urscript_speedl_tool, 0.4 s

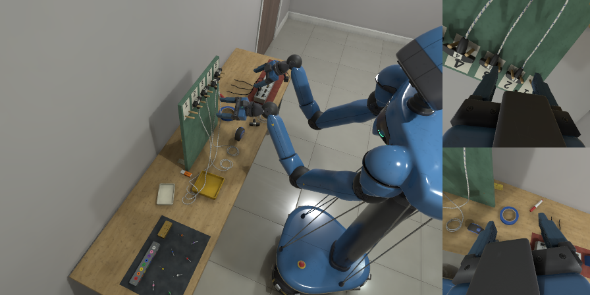R 216 979 1281, -73 63 24, 2 -34 94, 84. L 24 923 986, -93 22 29, -19 38 -91, 68. Base. Camera 2044, 2 78 63, 100 -3 0

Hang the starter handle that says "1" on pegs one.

speedl(in_tool([-0.072, -0.060, 0.061, 0.39, -0.17, -0.56]), a=5) # right
rq_move(27) # right
speedl(in_tool([-0.007, 0.196, 0.001, -0.19, 0.04, -0.67]), a=5) # left
rq_move(71) # left
set_base([0.000, 0.000, 0.000])
